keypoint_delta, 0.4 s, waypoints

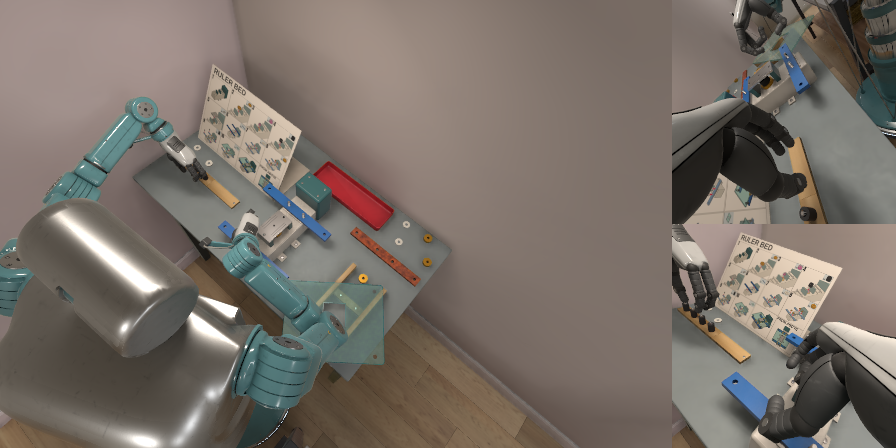R -207 962 442, -42 88 21, 40 -3 92, 25, tips 16 19 106, 16 75 108, 6 43 74. L -381 984 644, 0 100 0, -87 0 49, 34, tips 15 -22 124, 24 -72 125, 6 -72 125. Base. Camera 1120, 6 90 44, 100 -7 0

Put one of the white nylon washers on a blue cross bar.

R500525500498501496501500504t500500500i500501501m500500500 L500526500496500502504500497t500500500i500500499m500500500 B500500500
